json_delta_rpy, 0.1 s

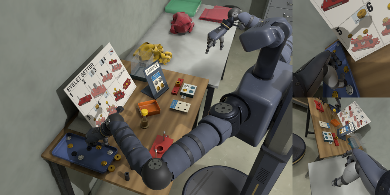R 442 -375 152, 0 0 -100, 43 90 0, 57, tips 15 -3 125, 15 96 125, 6 43 74, -10 40 66, -22 39 59. L 506 486 31, 0 0 -100, -91 -42 0, 18, tips 16 -23 106, 17 -69 108, 6 -43 75, -10 -40 66, -21 -39 60. Base. Camera -163 919 1004, 49 -56 -67, -75 -66 0

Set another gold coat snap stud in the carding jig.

{"left": {"position": {"x": 0.3, "y": -0.2, "z": -1.1}, "grip": 0.16, "thumb": {"thumb_x": 0.0, "thumb_y": 2.3, "thumb_z": 0.9}, "index": {"index_x": -1.0, "index_y": -2.9, "index_z": 1.0}, "middle": {"middle_x": 0.0, "middle_y": 0.0, "middle_z": 1.0}, "ring": {"ring_x": 1.0, "ring_y": 1.0, "ring_z": 2.1}, "little": {"little_x": 1.0, "little_y": -0.1, "little_z": 2.1}}}
